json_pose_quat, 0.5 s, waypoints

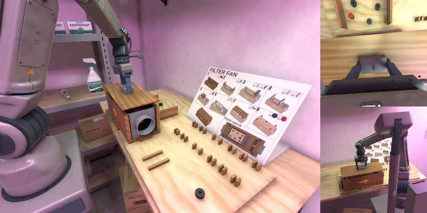R 426 216 197, 1 0 -100, -4 -100 0, 70. Base. Camera 210 -458 416, 46 78 -42, 85 -53 -4
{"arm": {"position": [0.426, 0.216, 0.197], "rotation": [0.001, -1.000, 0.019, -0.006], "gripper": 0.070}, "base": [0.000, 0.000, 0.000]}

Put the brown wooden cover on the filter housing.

{"arm": {"position": [0.426, 0.216, 0.189], "gripper": 0.059}}
